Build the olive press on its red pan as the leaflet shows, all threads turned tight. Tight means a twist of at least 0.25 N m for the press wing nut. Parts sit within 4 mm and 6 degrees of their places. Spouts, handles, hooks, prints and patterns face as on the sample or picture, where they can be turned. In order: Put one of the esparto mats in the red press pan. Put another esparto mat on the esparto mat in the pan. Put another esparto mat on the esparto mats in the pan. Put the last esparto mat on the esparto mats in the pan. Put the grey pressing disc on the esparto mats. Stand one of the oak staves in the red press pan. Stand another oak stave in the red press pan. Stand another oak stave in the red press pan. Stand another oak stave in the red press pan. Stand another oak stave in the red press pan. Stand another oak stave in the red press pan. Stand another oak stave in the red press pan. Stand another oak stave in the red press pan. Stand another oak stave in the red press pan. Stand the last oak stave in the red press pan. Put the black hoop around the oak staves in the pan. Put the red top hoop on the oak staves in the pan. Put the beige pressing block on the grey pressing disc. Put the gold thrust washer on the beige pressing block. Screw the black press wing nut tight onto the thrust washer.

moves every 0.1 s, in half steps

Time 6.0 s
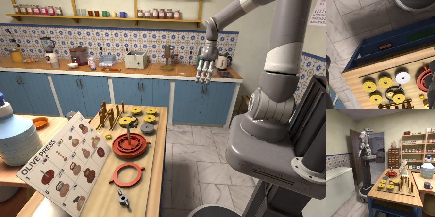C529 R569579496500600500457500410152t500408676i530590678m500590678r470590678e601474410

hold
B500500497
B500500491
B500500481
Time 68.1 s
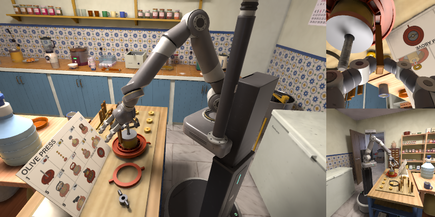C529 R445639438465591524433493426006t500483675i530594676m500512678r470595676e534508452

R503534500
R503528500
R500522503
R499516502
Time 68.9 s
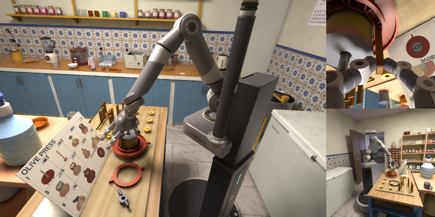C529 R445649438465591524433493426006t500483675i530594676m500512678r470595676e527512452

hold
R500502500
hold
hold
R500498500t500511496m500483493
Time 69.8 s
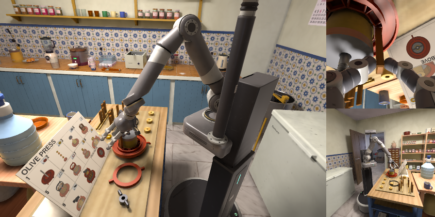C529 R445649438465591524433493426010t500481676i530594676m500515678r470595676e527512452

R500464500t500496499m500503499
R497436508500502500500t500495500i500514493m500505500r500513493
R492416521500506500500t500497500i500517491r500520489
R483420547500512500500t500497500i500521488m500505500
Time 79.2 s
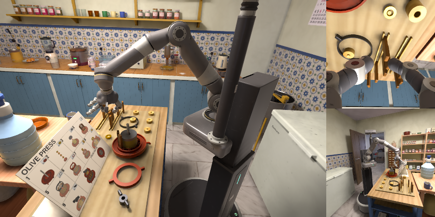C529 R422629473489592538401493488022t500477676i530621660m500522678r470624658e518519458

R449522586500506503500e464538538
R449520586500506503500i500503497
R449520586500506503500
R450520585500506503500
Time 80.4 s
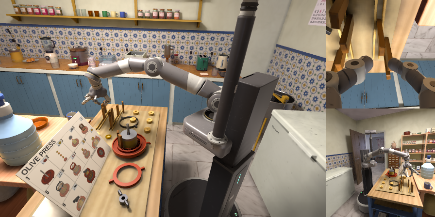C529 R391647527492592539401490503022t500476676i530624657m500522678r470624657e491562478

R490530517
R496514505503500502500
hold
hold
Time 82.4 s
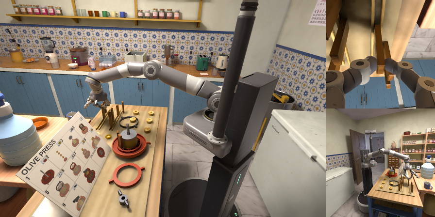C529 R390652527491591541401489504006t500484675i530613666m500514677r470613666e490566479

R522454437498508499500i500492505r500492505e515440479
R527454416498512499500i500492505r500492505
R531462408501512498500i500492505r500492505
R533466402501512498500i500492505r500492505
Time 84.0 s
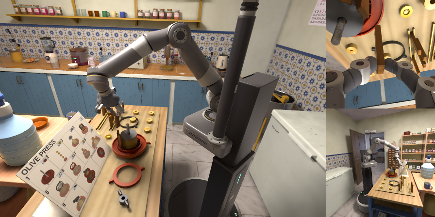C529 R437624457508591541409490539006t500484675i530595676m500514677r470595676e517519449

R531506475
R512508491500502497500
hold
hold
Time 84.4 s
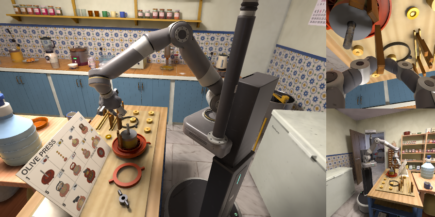C529 R439625455509591540409491540006t500484675i530595676m500514677r470595676e518518448

hold
R502514501
R502530501502502501500
R500550500
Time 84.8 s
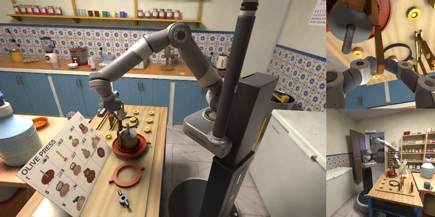C529 R439630455509591541409490541006t500484675i530595676m500514677r470595676e517519448

R500562500
R500558500
R500546500
R501534498
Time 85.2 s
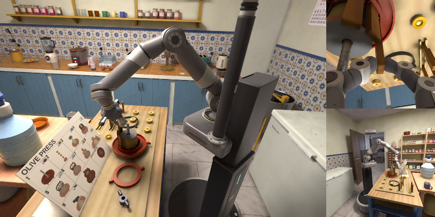C529 R439642455509591541409491541006t500484675i530595676m500514677r470595676e512523448

R501528498
R500522500
R502516501
R502516501
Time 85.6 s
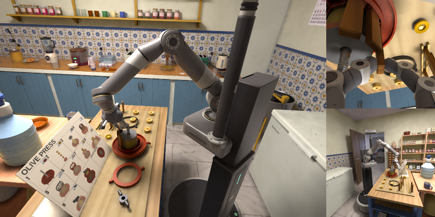C529 R439647455509591541409490541006t500484675i530595676m500514677r470595676e510525448

R500516500
R500516500
R500514500
hold
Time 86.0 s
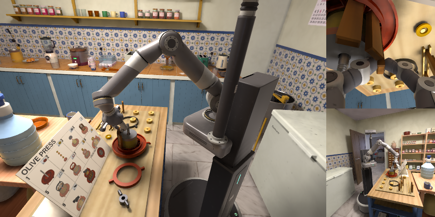C529 R439650455509591541409490541006t500484675i530595676m500514677r470595676e508527448

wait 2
Rt500511496m500484494
R500498500t500504499m500494498
Rt500499500m500501500
R501496498t500498500m500502500
R500482500t500497500m500503500
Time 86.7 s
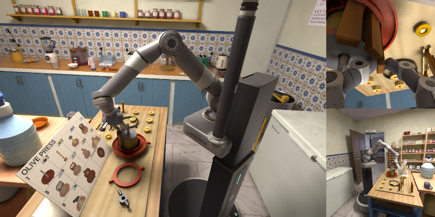C529 R439650455509591541409490541010t500483676i530595676m500516678r470595676e508527448

R499464504500498500500t500497499m500503499
R492446521500496500500
R483440543498494499500t500496500i500512494m500503500r500512494
R472456569498490499500t500496501i500520489m500503501r500520489
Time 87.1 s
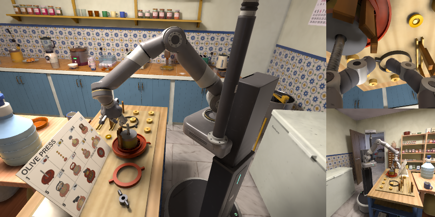C529 R437639459508591541408491538015t500480675i530597675m500519677r470597675e513523450

R460480587500486500500i500520488m500503501r500520488
R457502595500484500500i500516489r500516489
R457514595500484500500t500498500i500511491r500511491e481522546
R459518596500484500500i500508493m500501500r500508493
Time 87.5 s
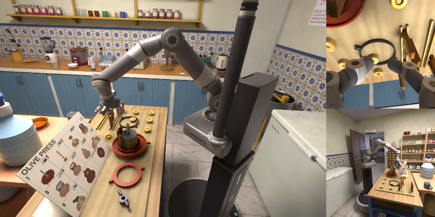C529 R428638479504591541404491528021t500477676i530619661m500521678r470619661e511525458

R459520596500484500500i500505496
R458520593500484500500
R458520593500484500500i500501499r500502499
R459520596500484500500
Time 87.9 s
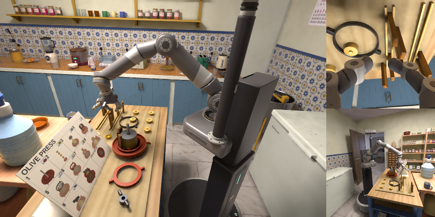C529 R418642501500591541401493516023t500476676i530625657m500522678r470624657e506533468

R460522595500484500500
R460522587499486502500i500504496
R465524578500486503500i500505496
R476522557502490501500
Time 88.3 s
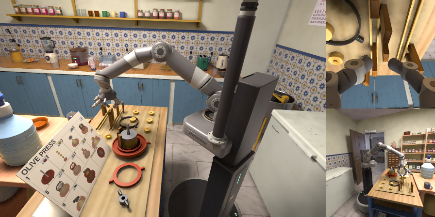C529 R410647520496592540400493504023t500476676i530622660m500522678r470625657e501542478

R486518532502494501500
R492510511i500501499
hold
hold
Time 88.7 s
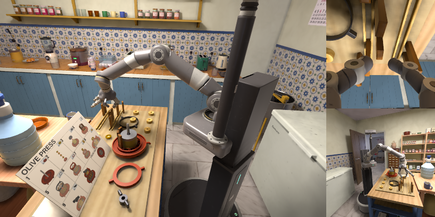C529 R407650525494591540400493502023t500476676i530625657m500522678r470625657e500546480

hold
hold
R502514501
R502528501t500504500m500496500
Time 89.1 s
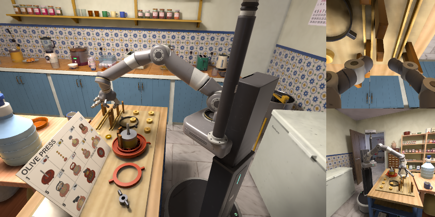C529 R408652525494591540400493502023t500476676i530625657m500522678r470625657e500546480

R500534500m500495500
R498532499t500504500
R501518498t500504500m500495500
Rt500504500m500495500
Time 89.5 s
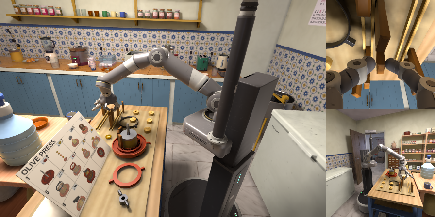C529 R408657525494591540400493502012t500480676i530625657m500516678r470625657e498549480

R500498500t500504500m500495500
R500500500t500504500m500495500
Rt500503499i500499501m500495498r500499501
Rt500508497i500495504m500486494r500496503
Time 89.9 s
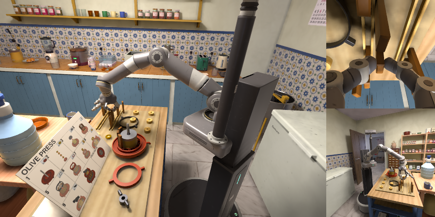C529 R408657525494591540400493502008t500482676i530625657m500514679r470625657e498549480

R500498500t500513494i500493506m500478489r500492507
R500484500t500514494i500493506m500478489
R505466496500502500500t500515494i500492506m500477489r500492506
R525454479500512500500i500492506r500492506
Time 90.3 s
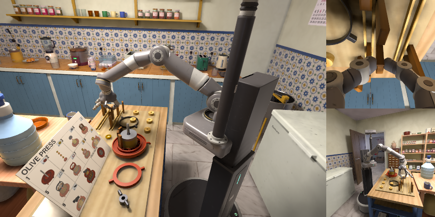C529 R409652524495591540400493504006t500484675i530615665m500513678r470615665e499547480

R547450460500524500500i500492506r500492506e526450482
R560452445500532500500i500492505r500492505e529446474
R570458440498536499500i500492505r500493504e529446464
R570460435500538497500r500497502e527450460
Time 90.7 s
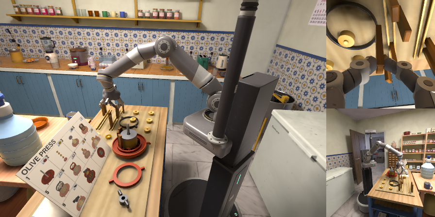C529 R423642512504591540404492528006t500484675i530606671m500513678r470606671e506535474

R568460431500540497500i500493504r500495503e526456462
R562462426500540497500e523464462
R554464420500540497500r500497502e520472463
R544462413500542497500i500497501r500498501
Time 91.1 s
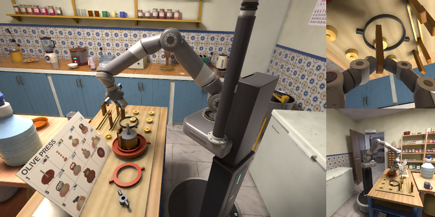C529 R434635497514591538415492552006t500484675i530600674m500513678r470602673e511526465

R537462410500542497500
R529464407500540497500i500497501r500499500
R523464405500538497500i500496501r500499500
R519470407498536499500
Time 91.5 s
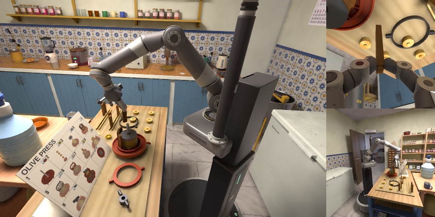C529 R442626474527591531437492577006t500484675i530596676m500513678r470601674e513522457

R517478416498534499500i500498501r500497501
R512492440501526498500r500496502
R506506465501514498500
R502508487498506499500r500496501
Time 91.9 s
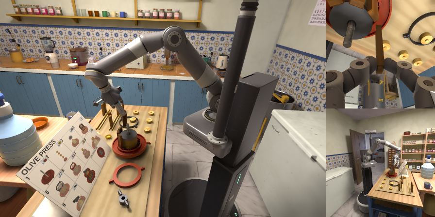C529 R444625462531591527450492586006t500484675i530595676m500513678r470597676e513523452

hold
R502500501
hold
hold
hold
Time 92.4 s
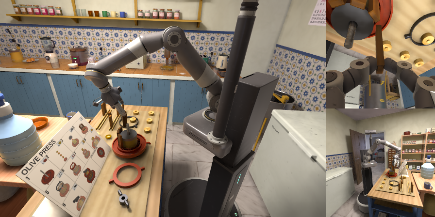C529 R444625462532591526450493586006t500484675i530595676m500513678r470594676e513523453

R499514502501500498500
R499532502500502497500
R497552500500502497500
R499560502
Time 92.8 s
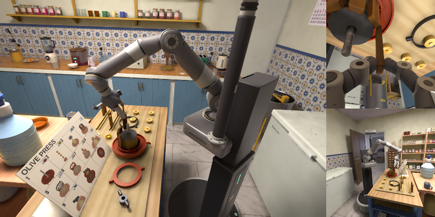C529 R444632462533591525451494587006t500484675i530595676m500513678r470594676e509526453

R503558500
R503546500
R500534500
R500526500
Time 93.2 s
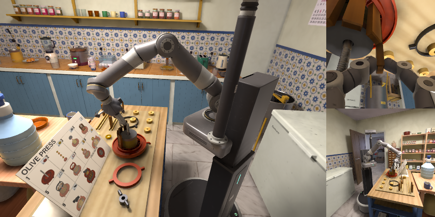C529 R444642462534591526451494587006t500484675i530595676m500513678r470594676e506530453

R500522500
R500518500
R500514500
R500514500
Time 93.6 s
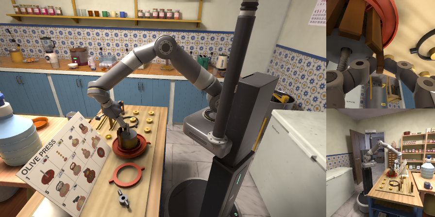C529 R444647462533591526451494587006t500484675i530595676m500513678r470594676e504532453

R500516500
R502516501
hold
hold
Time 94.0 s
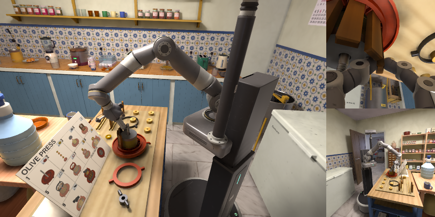C529 R444650462534591526451494587006t500484675i530595676m500513678r470594676e503533453

hold
R500500500
Rt500511496m500483493
R500498500t500504499m500494498
Rt500499500m500501500
Rt500498500m500502500
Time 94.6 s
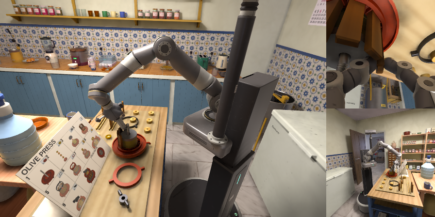C529 R444650462533591526451494587008t500483676i530595676m500514678r470594676e503533453

R500496500t500497500m500503500
R500480500t500496499m500503499
R498466506500498500500t500496500i500502499m500504500r500502499
R489458532500488500500t500498500i500514493r500513494
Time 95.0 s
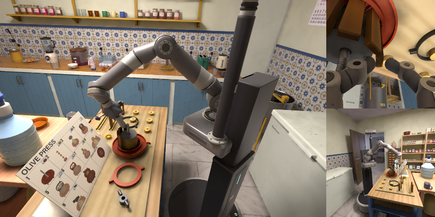C529 R444646463533591526450493587015t500479675i530595676m500518678r470595676e505531453

R478458563500476500500t500497500i500517491m500504500r500520489
R469474586500468500500i500516490
R466494597500464500500t500498500i500515490r500516489
R463506600500462500500i500513490r500512491e497510540
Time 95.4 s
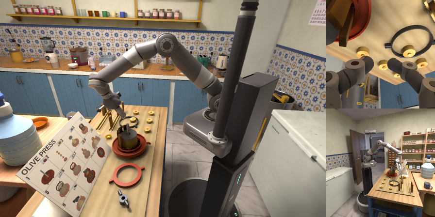C529 R437640480526591532432494573021t500477675i530614666m500521678r470615665e506530458

R461510600500460503500i500510492m500501500r500509493e498512543
R462512601500460503500i500506495r500505496e499512542
R463512600500462503500
R463514600500462503500r500501499
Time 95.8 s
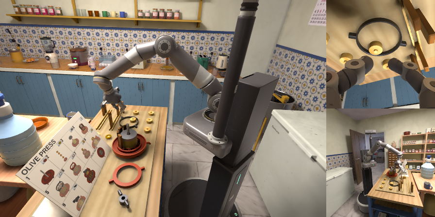C529 R430642500517591538415494552022t500476675i530624658m500522678r470624658e505533468

R463514600499462502500
R463512600499462502500
R463514600500462503500
R464516595500462503500
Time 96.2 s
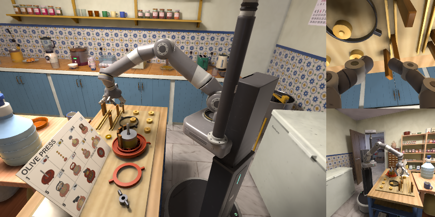C529 R420646526503591540403494522022t500476675i530625657m500522678r470624657e504539479

R467518585500466503500
R476518562500476503500
R485516536500486503500
R492508514
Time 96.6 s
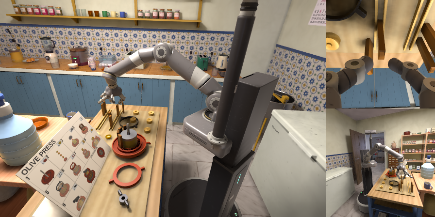C529 R415649540495592540400493503022t500476675i530625657m500522678r470624657e504544487

hold
R500502500
R502500501500498500500
hold
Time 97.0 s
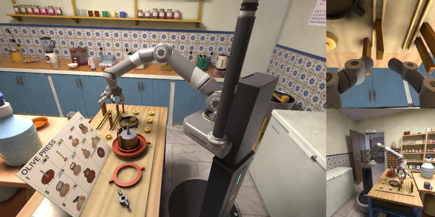C529 R414650540494591540400493502022t500476675i530625657m500522678r470624657e504545487

hold
R500516497
R498530499500502500500t500503500m500496500
R500536500t500504500
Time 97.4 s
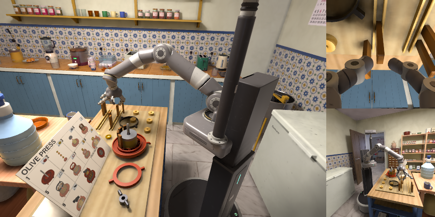C529 R414652540494592540400493502022t500476675i530625657m500522678r470624657e503546488

R500530500m500496500
R503518500t500504500m500495500
Rt500504500
Rt500504500m500495500
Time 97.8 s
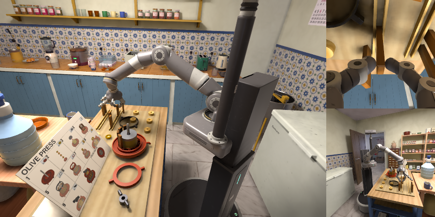C529 R414658540495592540400493503011t500481675i530625657m500516678r470624657e502548488

Rt500504500m500495500
Rt500501500m500496499
Rt500506497i500497502m500488495r500495504
R500498500t500512494i500493506m500480490r500493506
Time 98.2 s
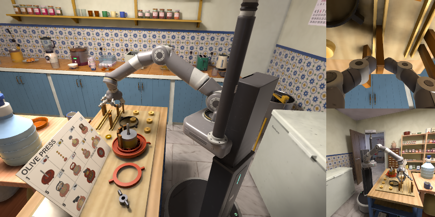C529 R414657540495592540400493503008t500482676i530624658m500514678r470624658e502548488

R500484500t500514493i500492506m500478489r500492506
R505468496500504500500t500514494i500492506m500478490r500492506
R522456477500518500500i500492506r500492506
R542452454500532500500i500492505r500492505e516456472
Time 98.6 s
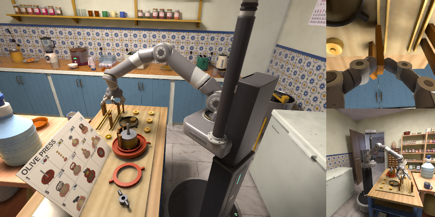C529 R418650537498591540401493512006t500484675i530613666m500513677r470613666e504544486

R554454438500544500500i500492505r500492505
R563462432500550500500i500492505r500492505
R565466429500554497500i500492505r500492505
R565466426500556497500i500492505r500492505
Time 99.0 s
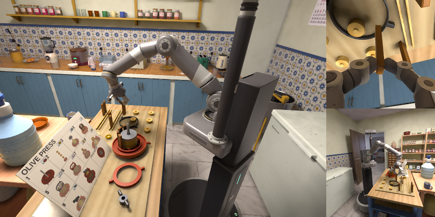C529 R432642522513592538413492549006t500484675i530603672m500513677r470603672e508534477

R558468421500556497500i500492504r500492504
R555468419500556497500
R547468416498556499500
R541466411498556499500i500497501r500497501
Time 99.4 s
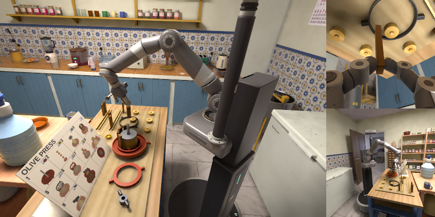C529 R443634503527592529441492580006t500484675i530597675m500513677r470596675e511527469

R535468409500556497500
R527468406500554497500
R521470404498554499500
R520470405498554499500
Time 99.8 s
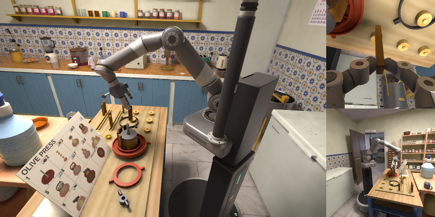C529 R449627482537592516478492597006t500484675i530595676m500513677r470594676e513523462

R519474410498552499500
R515482416498548499500
R511496438498534499500e502496497
R507508463498520499500
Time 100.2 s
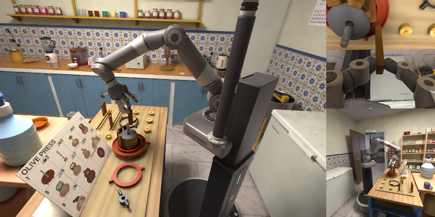C529 R452625466540592504508492599006t500484675i530595676m500513677r470594676e515521459

R504508488
R501502496
hold
hold
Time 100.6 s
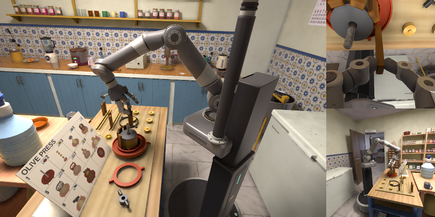C529 R453625465540592503510492599006t500484675i530595676m500513677r470594676e515521459

R502514501500500497500
R502532501
R500552500500500497500
R500562500
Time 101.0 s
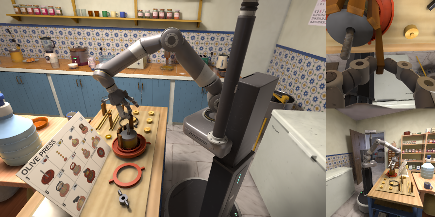C529 R453634465542591502510493599006t500484675i530595676m500513677r470594676e512524459

R500558500
R500546500
R500534500
R502526501
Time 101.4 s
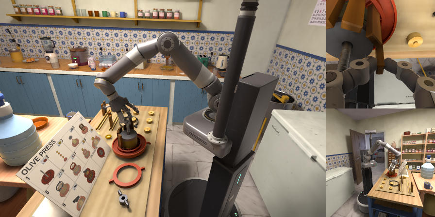C529 R453644465542591502510493599006t500484675i530595676m500513677r470594676e508529460

R502520501
R500516500
R500516500
R500516500
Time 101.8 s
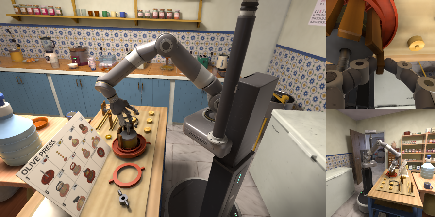C529 R453648466542591503510492599006t500484675i530595676m500513677r470594676e506530460

R500516500
R500514500
R502508501
hold
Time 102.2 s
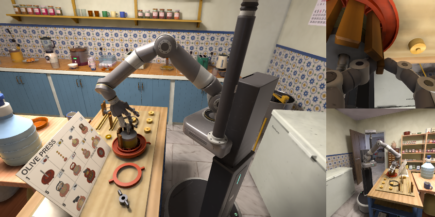C529 R453650466542591503510493599006t500484675i530595676m500513677r470594676e505531460

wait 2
Rt500507498m500489496
R500498500t500500499m500499500
Rt500498500m500501500
R500494500t500497500m500502500
